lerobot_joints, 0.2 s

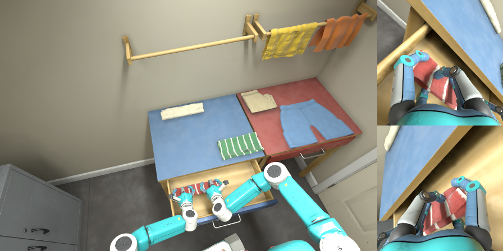R joints 70 24 -99 101 11 -90 -59, 499 -86 775, 82 -13 -56, -55 11 -83, 0, tips 0 4 113, 36 0 123, 0 16 121, -37 0 124. L joints 66 30 -93 101 3 -72 -78, 523 63 776, 82 -13 -56, 55 -10 83, 0, tips 0 -7 110, 36 0 123, 0 -17 122, -36 0 124. Torso joints 407. Base. Camera 197 110 1868, 53 -18 -83, -39 -92 -5
{"right_j1.pos": 70.2, "right_j2.pos": 23.6, "right_j3.pos": -99.3, "right_j4.pos": 100.6, "right_j5.pos": 11.4, "right_j6.pos": -90.3, "right_j7.pos": -59.3, "right_grip.pos": 0, "right_thumb_x.pos": 0.0, "right_thumb_y.pos": 4.5, "right_thumb_z.pos": 112.9, "right_index_x.pos": 35.9, "right_index_y.pos": 0.0, "right_index_z.pos": 123.0, "right_middle_x.pos": 0.0, "right_middle_y.pos": 16.1, "right_middle_z.pos": 121.3, "right_ring_x.pos": -36.9, "right_ring_y.pos": 0.0, "right_ring_z.pos": 123.6, "left_j1.pos": 65.6, "left_j2.pos": 29.6, "left_j3.pos": -93.4, "left_j4.pos": 100.6, "left_j5.pos": 3.0, "left_j6.pos": -72.0, "left_j7.pos": -77.6, "left_grip.pos": 0, "left_thumb_x.pos": 0.0, "left_thumb_y.pos": -7.2, "left_thumb_z.pos": 110.0, "left_index_x.pos": 36.2, "left_index_y.pos": 0.0, "left_index_z.pos": 123.1, "left_middle_x.pos": 0.0, "left_middle_y.pos": -16.5, "left_middle_z.pos": 122.0, "left_ring_x.pos": -36.1, "left_ring_y.pos": 0.0, "left_ring_z.pos": 123.5, "t1.pos": 407.4, "forward.pos": 0.0, "left.pos": 0.0, "turn_left.pos": 0.0}

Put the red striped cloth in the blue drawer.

{"right_j1.pos": 69.7, "right_j2.pos": 23.3, "right_j3.pos": -98.8, "right_j4.pos": 100.3, "right_j5.pos": 13.3, "right_j6.pos": -89.5, "right_j7.pos": -60.2, "right_grip.pos": 0, "right_thumb_x.pos": 0.0, "right_thumb_y.pos": 8.4, "right_thumb_z.pos": 109.0, "right_index_x.pos": 36.2, "right_index_y.pos": 0.0, "right_index_z.pos": 123.1, "right_middle_x.pos": 0.0, "right_middle_y.pos": 8.4, "right_middle_z.pos": 118.1, "right_ring_x.pos": -36.7, "right_ring_y.pos": 0.0, "right_ring_z.pos": 123.6, "left_j1.pos": 65.2, "left_j2.pos": 29.6, "left_j3.pos": -93.6, "left_j4.pos": 100.9, "left_j5.pos": 4.6, "left_j6.pos": -71.9, "left_j7.pos": -78.1, "left_grip.pos": 0, "left_thumb_x.pos": 0.0, "left_thumb_y.pos": -9.2, "left_thumb_z.pos": 107.0, "left_index_x.pos": 36.4, "left_index_y.pos": 0.0, "left_index_z.pos": 123.5, "left_middle_x.pos": 0.0, "left_middle_y.pos": -7.2, "left_middle_z.pos": 117.6, "left_ring_x.pos": -36.9, "left_ring_y.pos": 0.0, "left_ring_z.pos": 123.8, "t1.pos": 407.4, "forward.pos": -0.3, "left.pos": 0.0, "turn_left.pos": 0.0}
